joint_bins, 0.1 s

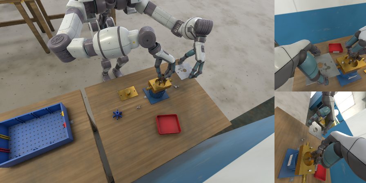R joints 127 30 -74 94 74 -65 -4, 854 34 221, 33 -10 -94, 45 89 6, 12, tips 21 40 152, 33 72 154, 8 71 154. L joints 99 42 -34 95 66 -83 41, 866 207 209, -2 -42 -91, -100 5 0, 107, tips 21 4 153, 33 -124 155, 8 -123 155. Torso joints 283. Base. Camera 1182 -387 823, -41 32 -85, 47 88 10

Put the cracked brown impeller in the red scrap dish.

128 127 128 125 129 129 125 0 128 128 128 128 128 128 128 128 128 128 128 128 128 128 128 128 198 128 127 127 128 128 128 128 128 128 128 128 128 128
